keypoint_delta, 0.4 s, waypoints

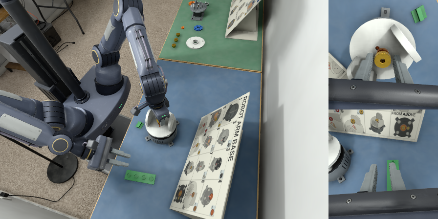R -203 676 226, 78 62 -8, -11 0 -99, 22. L -83 700 408, 0 100 0, -48 -1 88, 37. Base. Camera 813, -8 84 54, 100 9 0

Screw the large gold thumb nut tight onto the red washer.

R500500500 L500500501508500451493500545 B500500500
